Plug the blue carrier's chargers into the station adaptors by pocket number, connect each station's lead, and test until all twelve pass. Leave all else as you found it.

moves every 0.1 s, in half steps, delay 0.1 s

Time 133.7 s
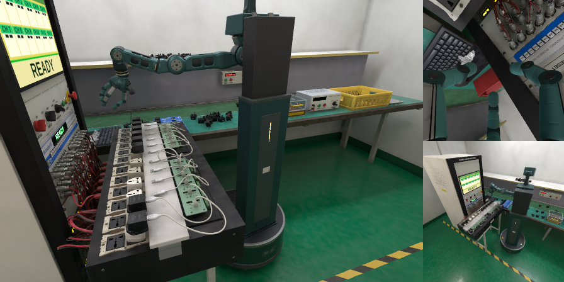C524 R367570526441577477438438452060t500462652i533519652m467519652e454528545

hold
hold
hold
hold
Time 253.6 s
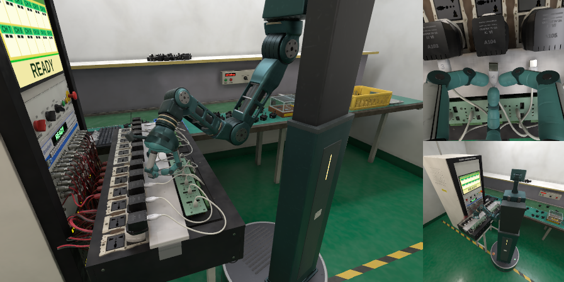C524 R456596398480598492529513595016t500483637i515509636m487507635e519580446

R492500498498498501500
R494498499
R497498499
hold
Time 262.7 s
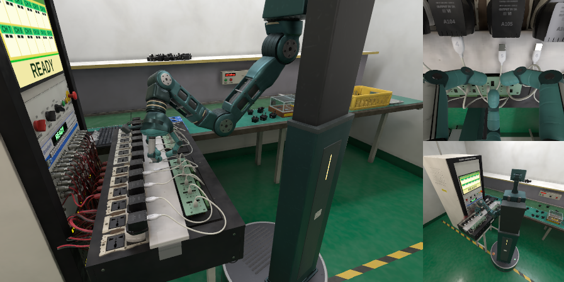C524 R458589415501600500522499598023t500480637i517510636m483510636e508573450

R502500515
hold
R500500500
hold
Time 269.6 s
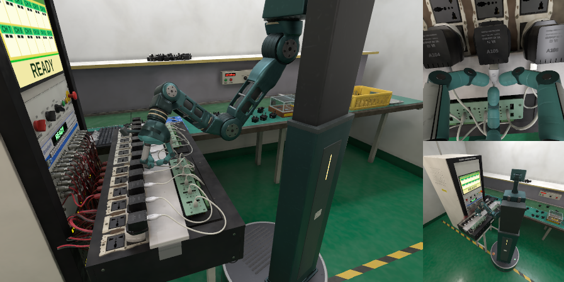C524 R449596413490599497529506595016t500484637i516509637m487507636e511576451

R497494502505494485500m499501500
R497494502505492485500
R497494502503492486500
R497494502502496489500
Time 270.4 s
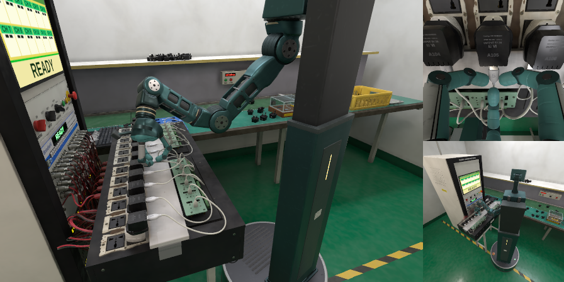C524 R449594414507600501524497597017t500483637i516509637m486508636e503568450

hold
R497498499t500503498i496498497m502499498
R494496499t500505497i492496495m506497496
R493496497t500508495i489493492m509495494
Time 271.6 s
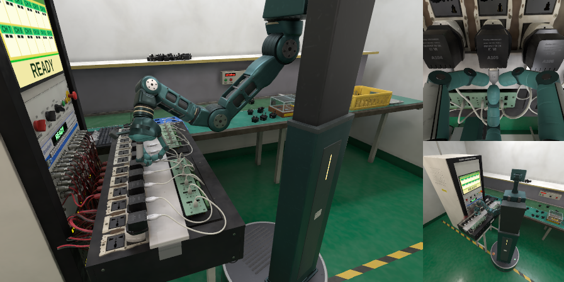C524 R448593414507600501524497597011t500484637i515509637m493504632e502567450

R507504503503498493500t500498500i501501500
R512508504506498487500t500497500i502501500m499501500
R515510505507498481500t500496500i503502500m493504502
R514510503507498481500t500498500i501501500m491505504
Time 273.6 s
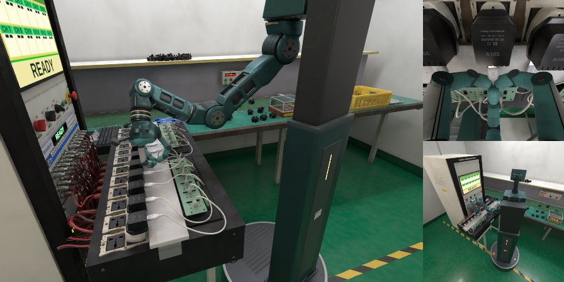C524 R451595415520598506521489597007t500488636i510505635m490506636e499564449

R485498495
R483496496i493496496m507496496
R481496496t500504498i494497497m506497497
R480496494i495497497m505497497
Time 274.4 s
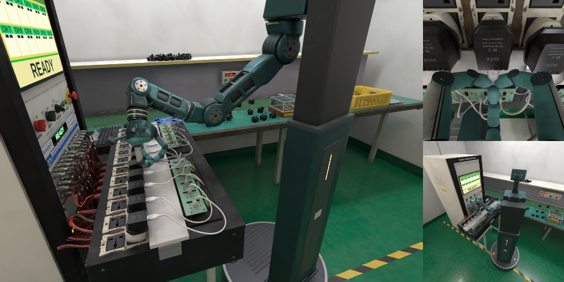C524 R449594414519598506521490597007t500488636i510506637m490506637e498562448

R501502502t500502499i498499499m502499499
R500502500
Rt500501499
Ri498499499m501499499
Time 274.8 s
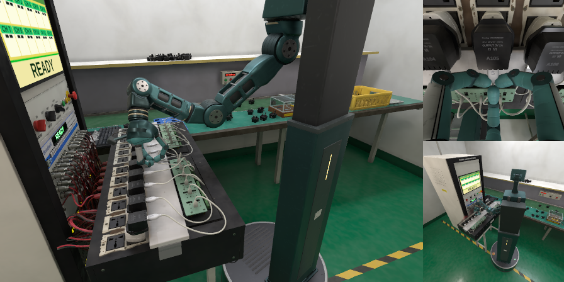C524 R449594414519598506521490597008t500487637i510506637m490506637e499563448

hold
Rt500500499i500500499m499501499
Rt500496500i504502500m496502500
Rt500494500i506504500m494504500
Rt500494500i506504500
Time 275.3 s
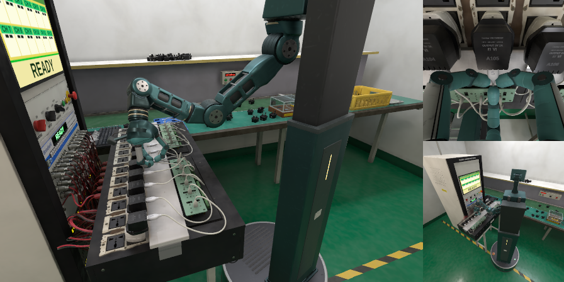C524 R449594414519598506521490597014t500484637i513507637m487507636e499563448

hold
hold
hold
hold
hold
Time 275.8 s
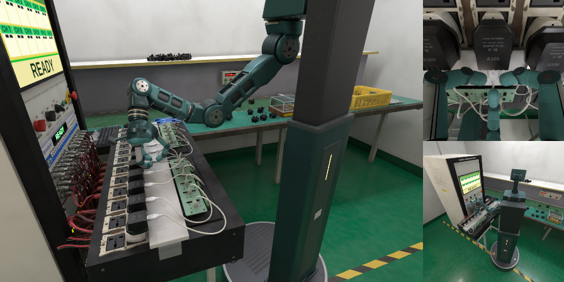C524 R449594414519598506521490597022t500480637i516509636m483510637e499563448

Ri502501500
R501494502
R502488503
R505480508
R508476516498500504500i499500500
R510480534496500509500
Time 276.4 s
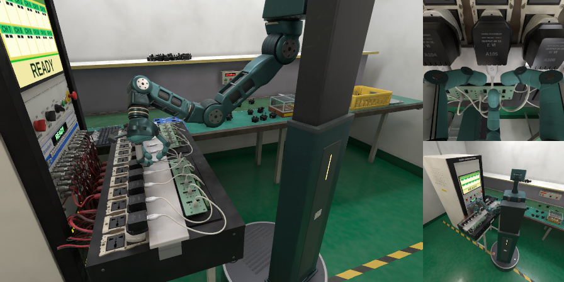C524 R450591415519598506521490597023t500480637i518510636m483510637e499563449

R512486552495500515500
R515494564494500520500
R514498567494500520500
R512500552495500515500
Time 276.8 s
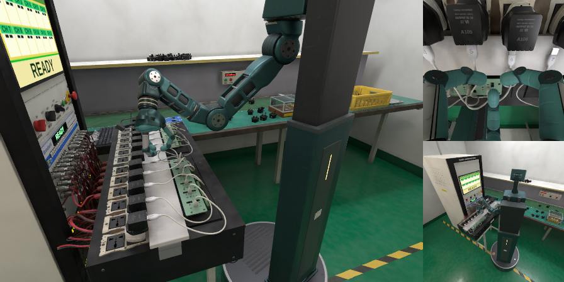C524 R452589427506600502522497598023t500480637i517510636m483510637e504571457

R507500533498500508500
R502502515
hold
R500500500500500500500
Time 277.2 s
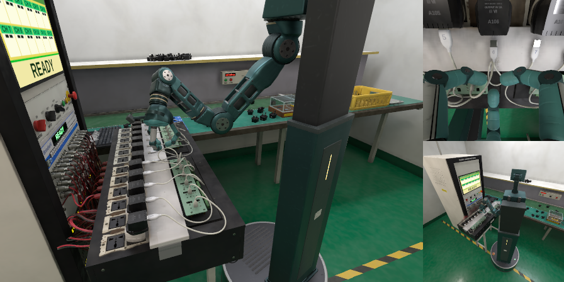C524 R453589433500600500522500598023t500480637i517510636m483510637e506574460

hold
hold
R496508498499500498500
R491518496498500494500
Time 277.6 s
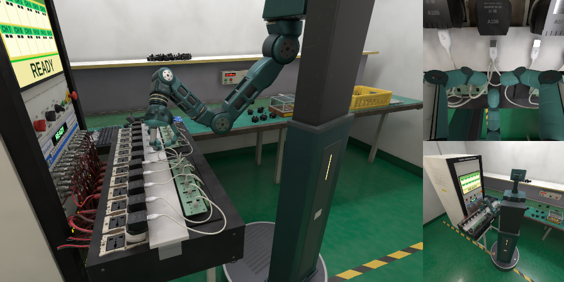C524 R453589433500600500522500598023t500480637i517510636m483510637e506574460

R486530497496498490500
R482538495496498490500
R483538496497500492500
R487532499497500495500
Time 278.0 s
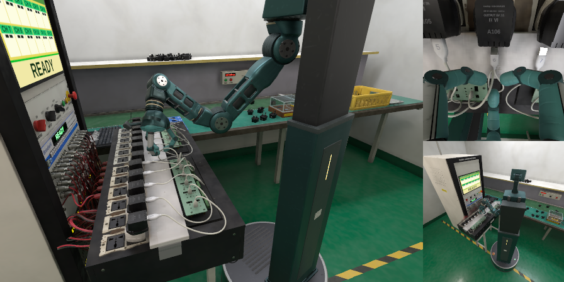C524 R450596432507600498521501598023t500480637i517510636m483510637e505573460

R493526500498500497500
R497522499
R499518498
R499512498
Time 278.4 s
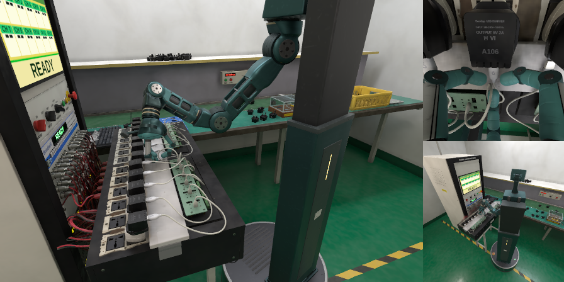C524 R449601431509600497521501598023t500480637i517510636m483510637e506573461

hold
Rt500501500
hold
hold
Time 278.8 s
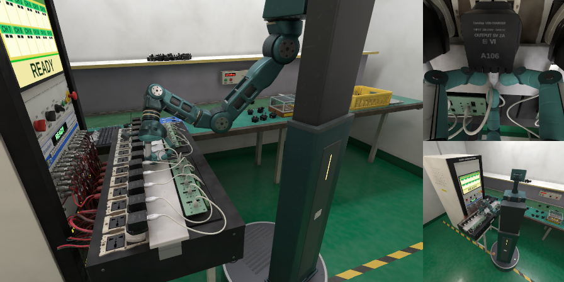C524 R448602431508600497521502598022t500481636i517510636m483510636e506574461

R500502500m501500500
Rt500502499i497498498m503498498
Ri496498498m504498498
Rt500502498
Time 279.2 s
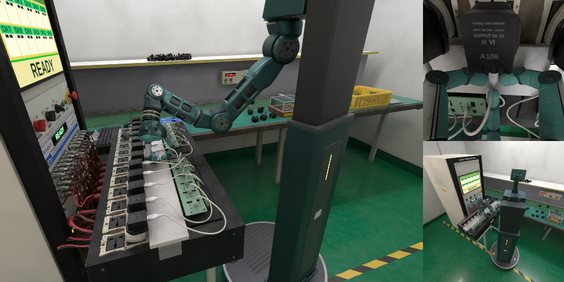C524 R448602431509600497521502598018t500482636i515509635m485508635e506574461

Rt500502499m502499499
hold
hold
Ri497498499m501499500
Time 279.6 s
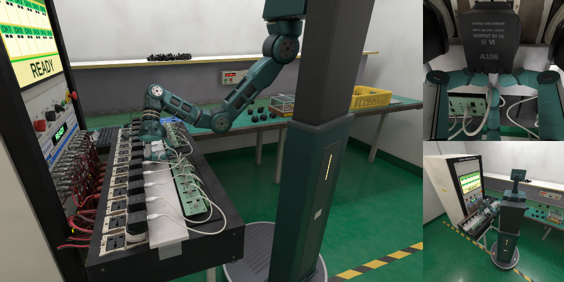C524 R448602431509600497521502598016t500482636i515509635m487507634e506574461

Rt500502499
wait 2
R499498498t500504498i495497497m503498498
R499494498t500505498i494497497
R502490499500502504500t500505497i493496496m504498498
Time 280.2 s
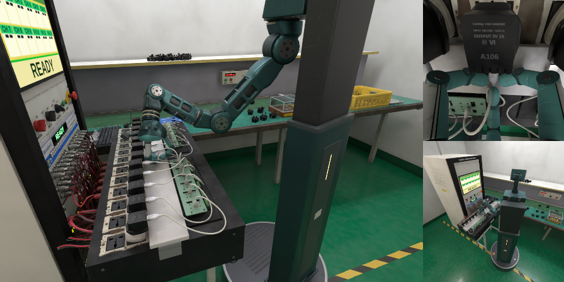C524 R448602431509600497521501598014t500483636i515509636m490506633e506573461

R503486501498504508500m502499499
R504484500497506514500t500505498i494497497m500500501
R504484500497510518500t500504498
R503488498497510521500i496498498m498501502
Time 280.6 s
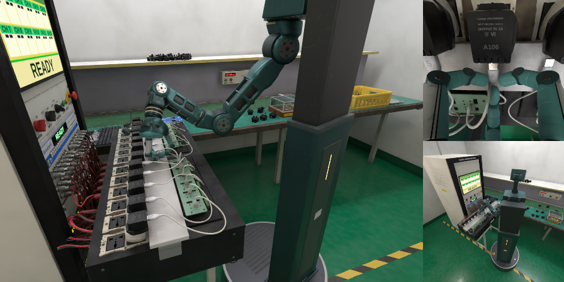C524 R449599431499600495525505597013t500483637i515509636m491505633e509576461

R503488498495510522500t500503498i497498498m498501501
R503488498497510521500t500502499i497498499m497502502
R503490498497508518500i498499499
R499494498498506511500
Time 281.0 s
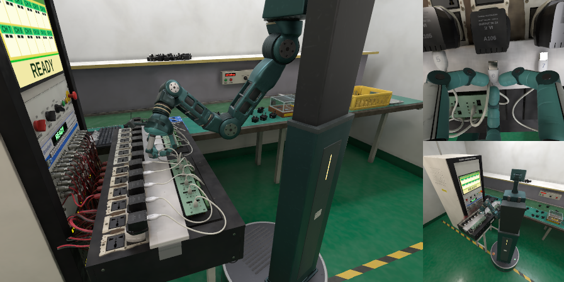C524 R449596431483598493531512594015t500483637i515509637m489507635e516581462

R496498498499502506500
hold
hold
Ri498499499
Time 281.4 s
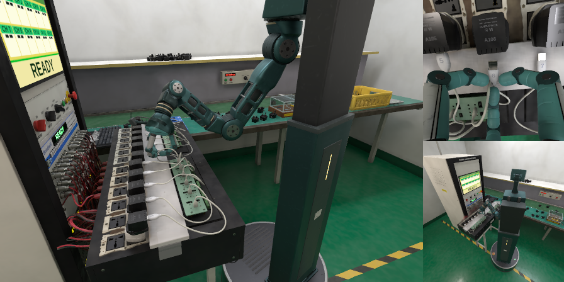C524 R448596430481598493531513594016t500483637i515509637m488507636e516582462

hold
R500498500500502500500
R497498499502504499500m499501501
R494498499503508501500
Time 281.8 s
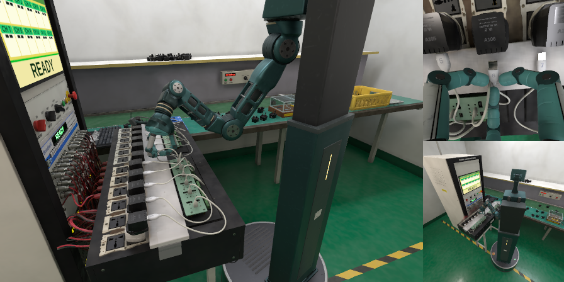C524 R448596430481598494533512594016t500483637i515509637m488507636e516581461

R492498498503508501500
R492498498503506501500t500501500
R494498499
R496500498
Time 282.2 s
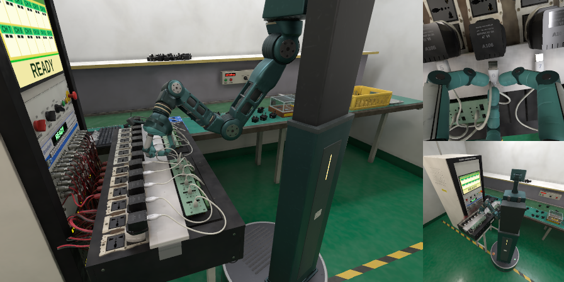C524 R447596430481598496537511592016t500483637i515509637m487508636e516581460

Rt500501499
hold
hold
R497500499
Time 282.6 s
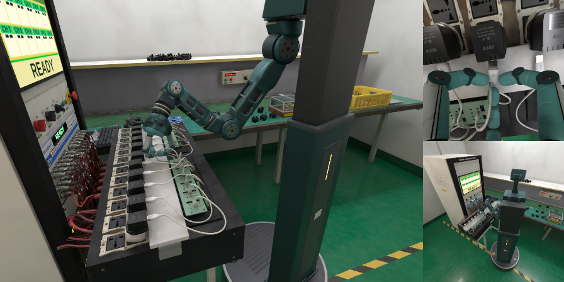C524 R446596430481598496537511592016t500483637i515509637m487508636e515581460

hold
R496500498
R498502497501500502500
R498502497
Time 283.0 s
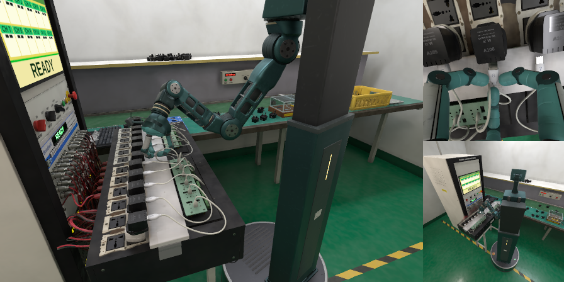C524 R446596429480598496537511592016t500483637i515509637m487508636e515580460

R499502498500498500500
R499500498501498494500
R497498499502496489500
R497496499503494486500
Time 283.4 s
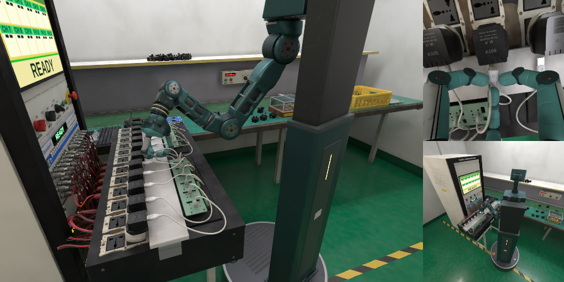C524 R445596429484599497535508593016t500483637i515509637m487508636e513579459

R497496502503494486500
R498496501505492485500
R497494502505492485500
R497494502504494483500
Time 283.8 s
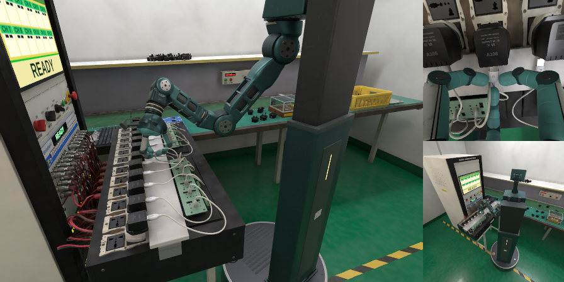C524 R445595429495600500531502595017t500483637i515509637m487508636e507574459

R497494502504494483500
R498494501505494485500
R497494502503494486500
R498494501502496489500
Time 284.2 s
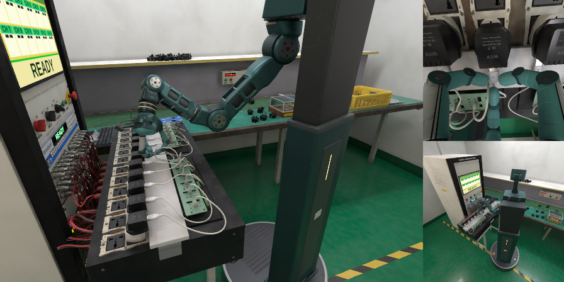C524 R445594430506600503526496596017t500483637i515509637m487508636e502569458

R498494501501498494500
hold
hold
hold
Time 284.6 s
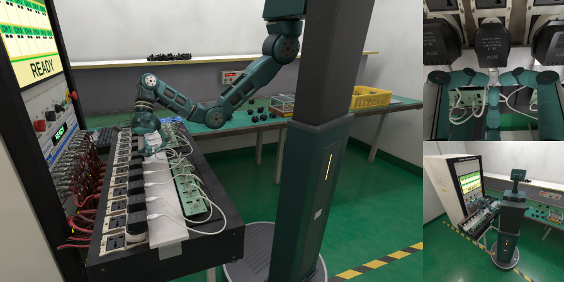C524 R445593430509600503525495597017t500483637i515509637m487508636e500567457

R497500499t500503498i496498497m502499498
R494498499t500506497i493496495m506497496
R492496498t500508495i489494493m509495494
R492498498
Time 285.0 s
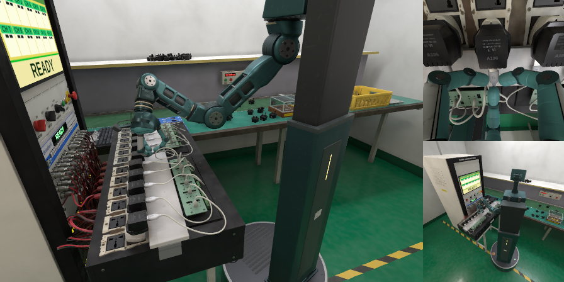C524 R444593430509600503525495597013t500483637i515509637m491505633e500567457

R492498498
Rt500507495i490494493m501500500
Rt500506496i492495494m498501502
Rt500505497i493496496m496502503
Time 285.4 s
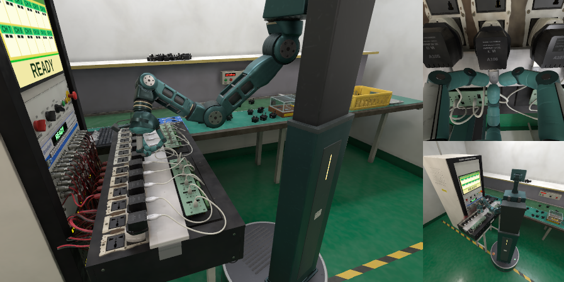C524 R444593430509600503525495597010t500484637i515509637m495503631e499566457

Rt500503498i495497497m497502502
R500500500t500501499i498499499m500500499
R503500501500500500500t500499500i501500500m502499498
R508504502503498493500t500498500i501501500m501499498
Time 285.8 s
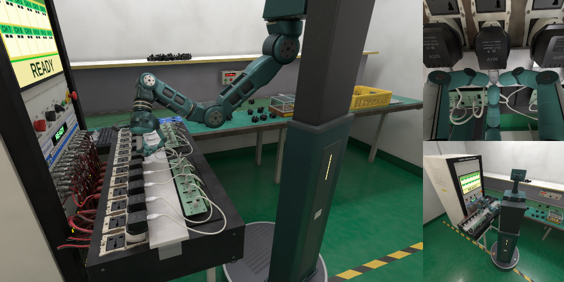C524 R444593430509600503525495597012t500483637i515509637m493504632e500567457

R515508505504496488500t500498500i502501500m500500499
R518510505503494486500t500496500i503502500m493504502
R516510506502494485500t500498499i501501499m491505503
R509506504m492505503
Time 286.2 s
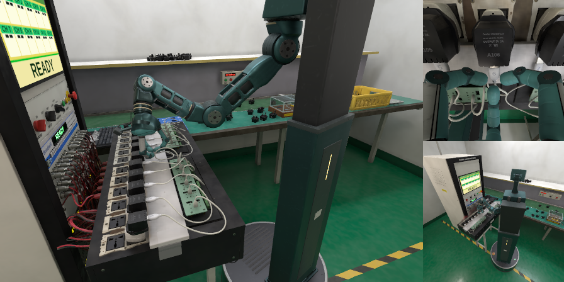C524 R447595431518598506521490597019t500480637i518510637m489506633e498565457

Rm495503503
Rm497502502
Rm498501502
R500500500t500504500i497499500m501500501
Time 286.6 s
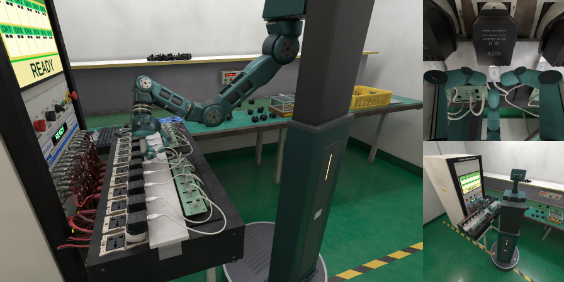C524 R448595431519598506521490597023t500480636i517510637m484509635e498565457

R498504501502500499500t500505500i496497500m503498501
R498506501t500505500
R498504501t500504500i496497500m504498500
Rt500504500i496498500m504498500
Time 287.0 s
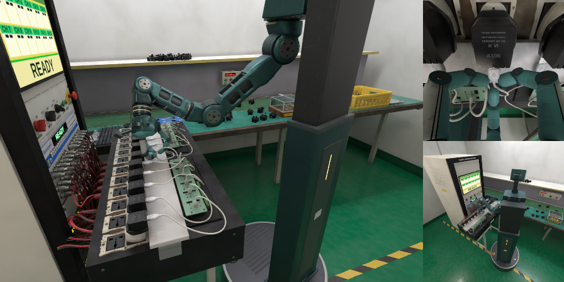C524 R447596431520598507520489597014t500485636i513508637m486508637e498565457

Rt500505496i492495494m509495494
Rt500510492i485491487m516491487
R497498499t500507495i489494492m511493491
R496494498t500504499i494497497m506496496
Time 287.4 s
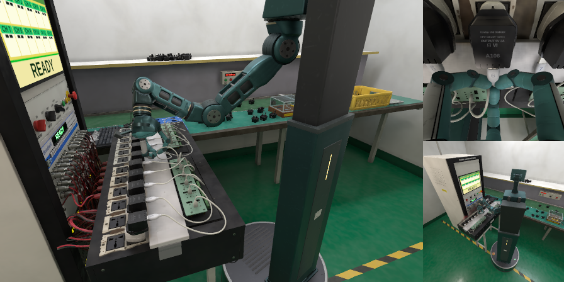C524 R448596431520598507520489597004t500489634i508505633m491505634e498565457

R493492497t500504499m506497496
R491492496t500505498i494496496m507496495
R488494496
R485494495m507496495
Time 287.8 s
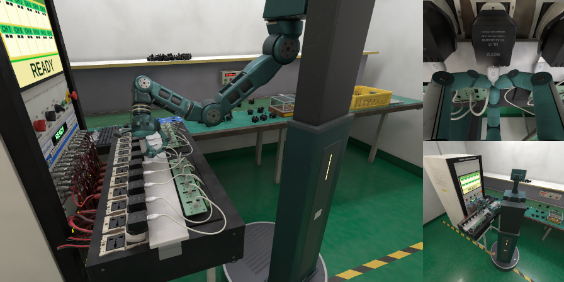C524 R447595431520598507520489597005t500489635i509505635m491505636e497564457

R482496495t500504498i495497497m506497496
R481496496t500503499i496498498m505497497
R480498494m504498497
R480496494t500502499i497498498m504498497
